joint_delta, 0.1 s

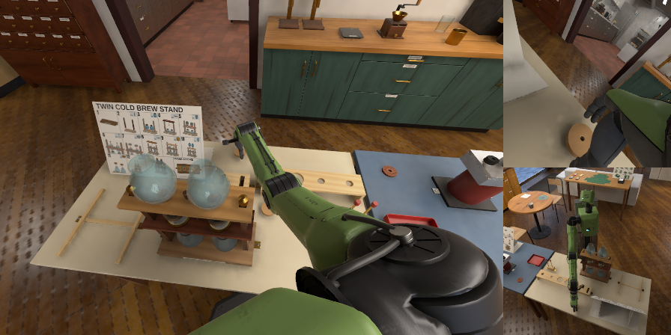R joints 42 7 48 -53 9, 704 -246 23, 0 0 -100, 98 -21 0, 72, tips 15 3 124, 24 90 125, 7 90 126, -10 40 66. Torso joints 667. Base. Head -25 52. Camera 118 -32 685, 56 -26 -79, -42 -91 0

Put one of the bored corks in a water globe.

R505499468528496501t499500500i500500500m500500500r500500500 B500500500
